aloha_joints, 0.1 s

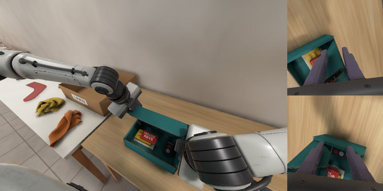R joints 103 19 -101 135 -109 91 31, 358 -57 118, 45 -3 -89, -89 7 -45, 56. L joints 117 55 -114 132 77 -63 150, 444 167 153, 43 -17 -88, 83 -31 47, 35. Torso joints 307. Base. Camera 151 31 510, 74 28 -61, 36 -93 0
[2.047, 0.968, -1.983, 2.304, 1.343, -1.108, 2.613, 0.28, 1.793, 0.335, -1.755, 2.352, -1.908, 1.581, 0.542, 0.44, 0.307, 0.000, 0.000, 0.000]

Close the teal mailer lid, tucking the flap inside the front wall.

[2.038, 1.019, -1.989, 2.341, 1.334, -1.086, 2.576, 0.26, 1.793, 0.314, -1.748, 2.367, -1.901, 1.594, 0.570, 0.44, 0.307, 0.000, 0.000, 0.001]
